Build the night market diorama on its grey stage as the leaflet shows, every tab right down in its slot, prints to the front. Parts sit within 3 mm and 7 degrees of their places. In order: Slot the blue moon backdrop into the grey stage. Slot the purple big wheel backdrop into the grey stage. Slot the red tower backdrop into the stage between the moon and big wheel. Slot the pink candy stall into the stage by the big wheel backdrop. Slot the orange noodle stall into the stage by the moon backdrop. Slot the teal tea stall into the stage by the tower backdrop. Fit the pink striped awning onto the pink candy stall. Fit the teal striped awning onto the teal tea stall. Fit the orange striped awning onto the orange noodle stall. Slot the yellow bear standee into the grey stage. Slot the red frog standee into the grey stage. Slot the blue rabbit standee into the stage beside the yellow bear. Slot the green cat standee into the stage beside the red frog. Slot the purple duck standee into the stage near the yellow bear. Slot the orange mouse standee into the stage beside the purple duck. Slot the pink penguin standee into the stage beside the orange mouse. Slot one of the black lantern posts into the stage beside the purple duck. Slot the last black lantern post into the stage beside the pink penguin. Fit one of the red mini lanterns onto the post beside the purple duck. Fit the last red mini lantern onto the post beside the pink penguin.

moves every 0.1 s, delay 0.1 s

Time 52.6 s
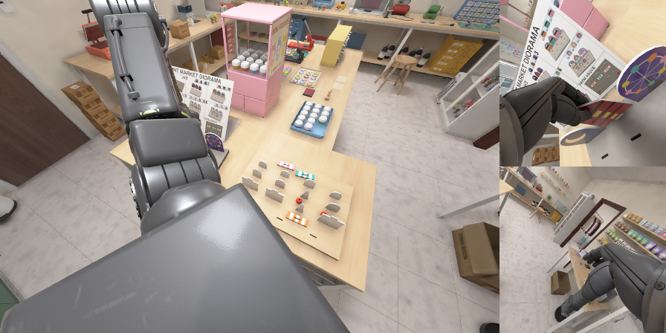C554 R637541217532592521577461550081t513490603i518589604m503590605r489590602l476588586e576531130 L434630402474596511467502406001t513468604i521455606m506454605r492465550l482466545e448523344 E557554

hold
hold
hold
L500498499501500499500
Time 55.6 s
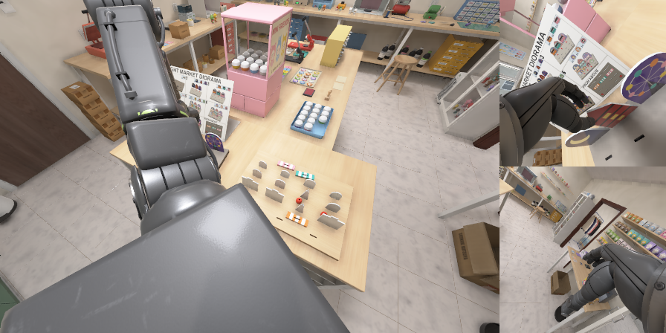C554 R637541217532592521577461550081t513490603i518589604m503590605r489590602l476588586e576531130 L434624401476596513464504407029t513481605i520439606m506440605r492465552l482466548e447516341 E557554

L521488479498524501500r500500502l500500501
L529497472498532501500l500500501
L536501467498539502500
L539504464498542502500r500501501
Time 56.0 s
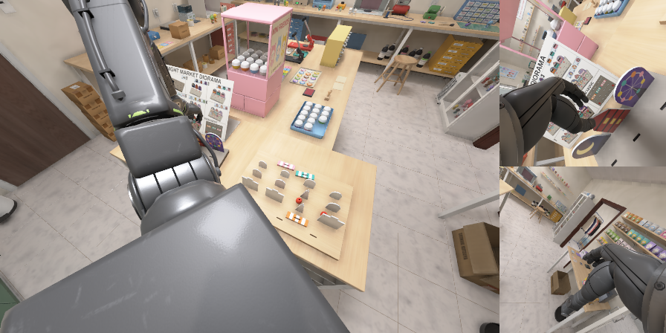C554 R637541217532592521577461550081t513490603i518589604m503590605r489590602l476588586e576531130 L442620395479596518440502420030t513482605i520439606m506439605r492465554l482466549e444512336 E557554

L540505463498543502500
L540505462498543502500
L540505462498543502500r500501501l500501501
L540505462498544502500e515498506
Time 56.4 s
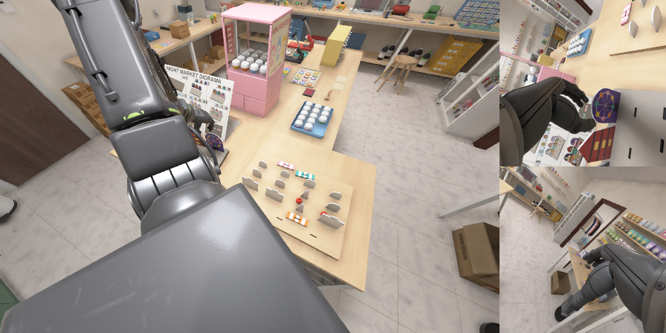C554 R637541217532592521577461550081t513490603i518589604m503590605r489590602l476588586e576531130 L455621384486596525410498456030t513482605i520439606m506439605r492466555l482466549e444511336 E557554

L540505463499544503500e518498508
L540505463499544503500
L540505463499543503500
L539505463500543502500
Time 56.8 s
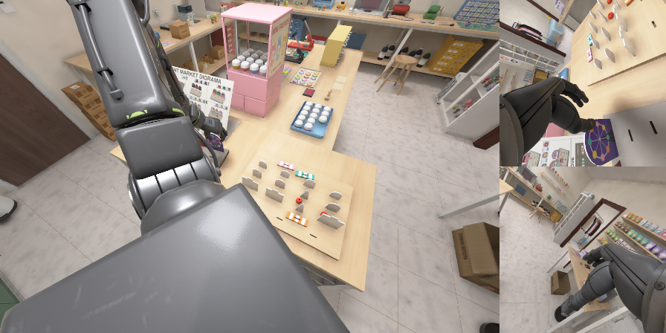C554 R637541217532592521577461550081t513490603i518589604m503590605r489590602l476588586e576531130 L466623374494596529400494497030t513482605i520439606m506439605r492467555l482467550e448510337 E557554

L539505463500543502500
L539505464501544502500
L539505464501544502500e531500509
L539505464501543502500e535501509
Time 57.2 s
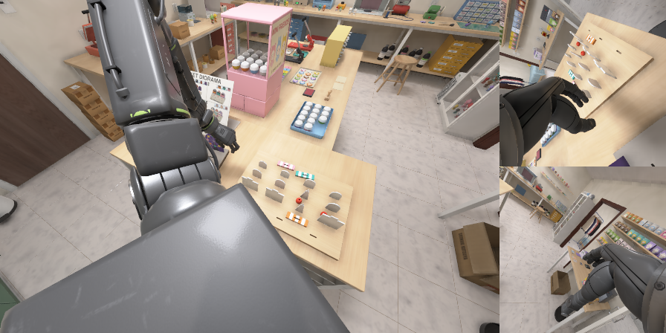C554 R637541217532592521577461550081t513490603i518589604m503590605r489590602l476588586e576531130 L481624361506595530413490549030t513482605i520439606m506439605r492467555l482467550e456510340 E557554

L539505463502543502500e538501509
L540505463502543501500e540501508
L539505463502544501500e539502506
L539505464502543501500e534505505
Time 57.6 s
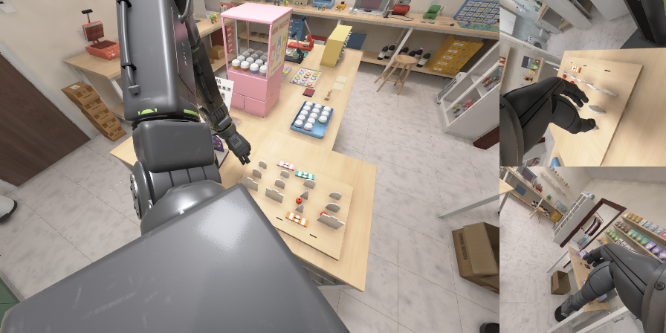C554 R637541217532592521577461550081t513490603i518589604m503590605r489590602l476588586e576531130 L494626350517595526446487583030t513482605i520439606m506439605r492467555l482467550e469510343 E557554

L539505464502543500500e530506505
L539504466502543500500e530507504
L539504466502543499500e533508504
L539505466503543499500e535510503
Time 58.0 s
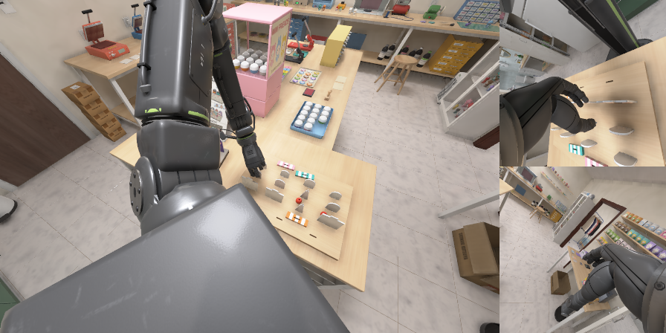C554 R637541217532592521577461550081t513490603i518589604m503590605r489590602l476588586e576531130 L507628338527595518491484598030t513482605i520439606m506439605r492467555l482467550e479511344 E557554

L538507467503541498500e537513502
L535510470502538498500e536516502
L526512477501528498500e528517503
L515513486501519499500e519517504
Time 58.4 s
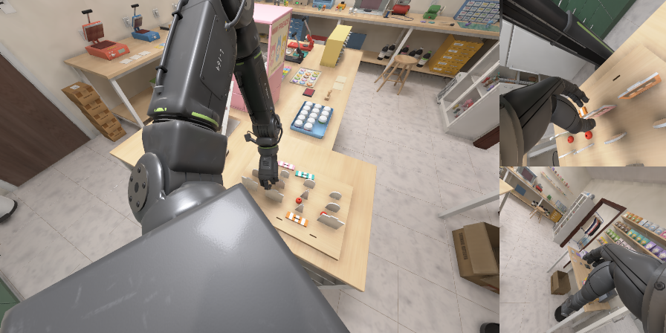C554 R637541217532592521577462550081t513490603i518589604m503590605r489590602l476588586e575531130 L520630328534594507535481592030t513482605i520439606m506439605r492467555l482467550e491516345 E557554

L507511493e509514505
L502508497500505499500e503511505
L500505499e497508505
Le496506504
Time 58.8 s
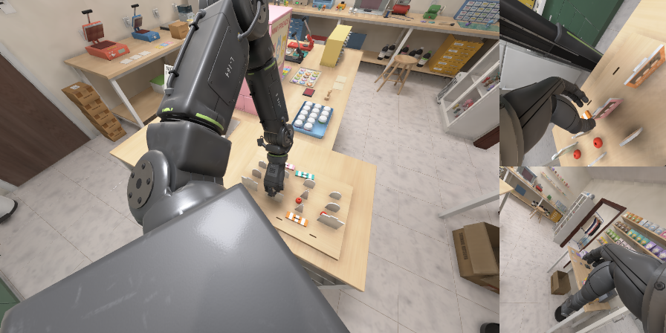C554 R637541217532592521577461550081t513490603i518589604m503590605r489590602l476588586e575531130 L523634325535594503546480587030t513482605i520439606m506439605r492467555l482467550e493519346 E557554

hold
hold
hold
hold
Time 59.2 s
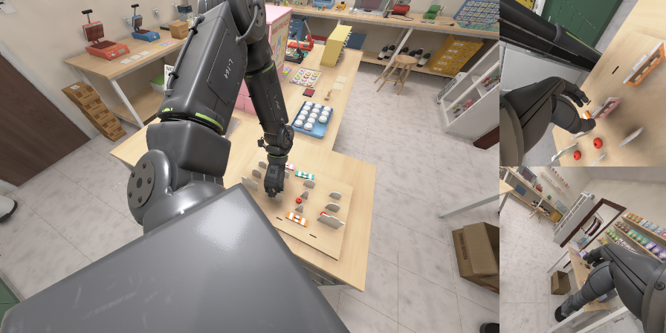C554 R637541217532592521577461550081t513490603i518589604m503590605r489590602l476588586e575532130 L523634325535594503546480586030t513482605i520439606m506439605r492467555l482467550e492520347 E557554

L499505500t500494500i500507500m500505500
L499510500e501510504
L499518500t500494500i500507500m500505500e500520508
L499523499t500495500i500507500m500505500e498525510
L499524500t500496500i500507500m500505500e500526509
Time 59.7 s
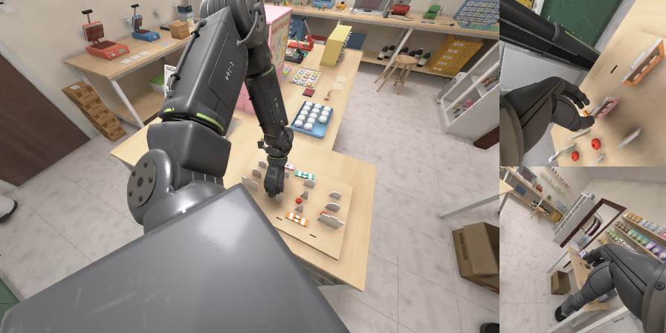C554 R637541217532592521577461550081t513490603i518589604m503590605r489590602l476588586e575532130 L523638325535594503546480586018t513476605i520446606m506444605r492467555l482467550e492525349 E557554

L499521500t500495500i500507500m500505500e500522507
L499514500t500495500i500507500m500505500e499516505
L499508499t500495500i500506499m500505500
L499503499t500495500m500506500
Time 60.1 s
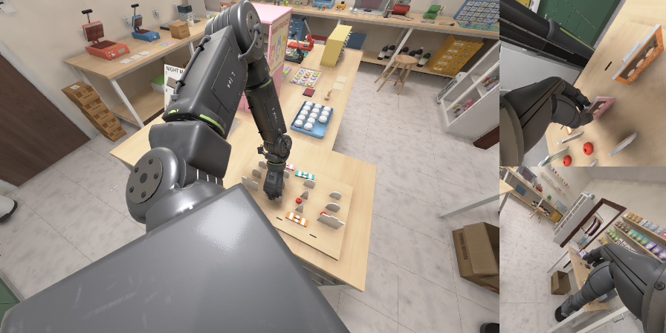C554 R637541217532592521577461550081t513490603i518589604m503590605r489590602l476588586e575531130 L523645325535594502546480586006t513471605i521454606m506451605r492467555l482467550e492531351 E557554

Lt500499500m500506500
L499498500t500497499m500502499
L499496500t500492498i498504499m499501499r500500499l501500499
L499493500t500491497m499501498r500500498l501500498
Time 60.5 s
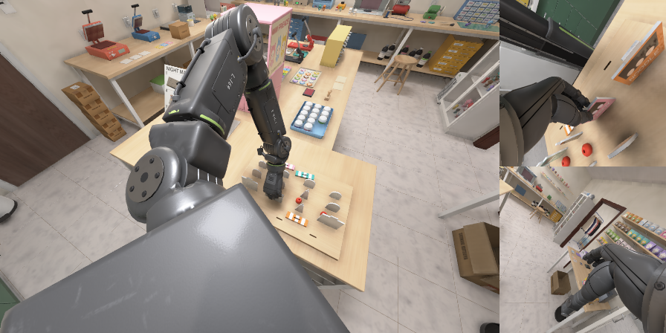C554 R637541217532592521577461550081t513490603i518589604m503590605r489590602l476588586e575532130 L523645325535594503546480586002t513471605i521456606m506456605r492467555l482467550e491531351 E557554

L499490500i498506498r500500497
L499486500m500502499l500500498
L499483499r500500498l500500498
L499483500r500500498
